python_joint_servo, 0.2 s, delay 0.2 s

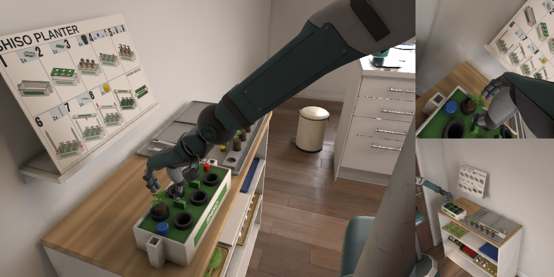R joints -91 24 109 4 0, 34 588 1011, 0 9 -100, -2 100 9, 45, tips 15 17 124, 21 77 125, 4 77 125. Torso joints 649. Base. Camera -349 259 1438, 76 42 -51, 46 -89 -4
arm.servo_j([-1.590, 0.425, 1.908, 0.072, -0.002])
arm.gripper.move(0.045)
arm.move_thumb(0.015, 0.017, 0.124)
arm.move_index(0.021, 0.077, 0.125)
arm.move_middle(0.004, 0.077, 0.125)
torso.move(0.649)
base.move(0.000, 0.000, 0.000)

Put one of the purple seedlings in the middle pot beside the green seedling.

arm.servo_j([-1.581, 0.366, 2.008, 0.031, -0.004])
base.move(0.000, 0.000, 0.001)
